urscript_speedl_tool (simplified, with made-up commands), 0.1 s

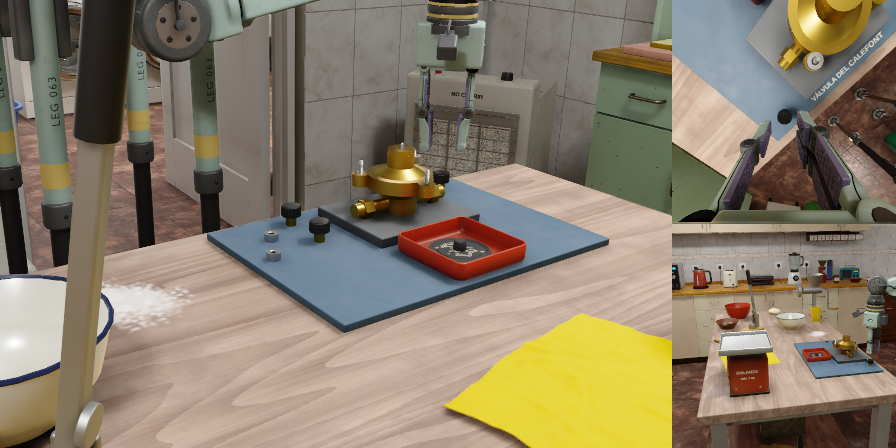R 148 285 1066, 0 100 -1, -98 0 19, 32. Camera 371, 1 36 93, 100 -2 0

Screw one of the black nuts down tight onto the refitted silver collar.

speedl(in_tool([0.002, 0.004, 0.059, 0.00, 0.01, -0.45]), a=5)
rq_move(187)
